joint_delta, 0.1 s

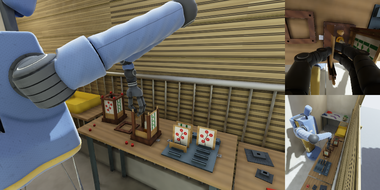R joints 114 17 -118 122 -71 9 -94, 597 -48 158, 3 -17 -99, 24 -96 17, 0, tips 0 -12 176, 15 10 178, -15 9 178. Torso joints 662. Base. Camera -55 -762 595, 67 68 -31, 70 -71 -4

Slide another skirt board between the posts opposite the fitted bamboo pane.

R502441458485503493527500t500513494i500489495m500490496 T499 B500500500
